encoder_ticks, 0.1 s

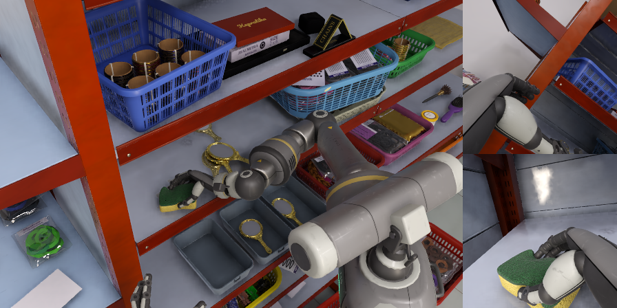R joints 68 76 -67 139 12 -75 138, 550 -260 1124, 72 36 -60, 58 -79 21, 45, tips 15 9 105, 18 66 105, 3 66 106, -10 64 103, -23 60 92. L joints 38 25 9 129 -87 65 -119, 455 116 1311, -19 -98 -1, -94 18 -27, 81, tips 13 10 103, 18 -89 104, 3 -89 105, -11 -90 102, -24 -88 86. Torso joints 265. Camera 319 477 1976, 9 -73 -68, -99 -14 2
2824,2908,1286,3631,2188,1195,3623,45,15,9,105,18,66,105,3,66,106,-10,64,103,-23,60,92,2485,2332,2154,3520,1062,2784,696,81,13,10,103,18,-89,104,3,-89,105,-11,-90,102,-24,-88,86,265

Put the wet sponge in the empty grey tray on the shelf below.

2814,2946,1290,3628,2194,1234,3628,30,13,16,105,18,63,105,3,63,105,-10,63,102,-23,60,92,2486,2332,2153,3520,1061,2784,697,81,13,10,103,18,-89,104,3,-89,105,-11,-90,102,-24,-88,86,265
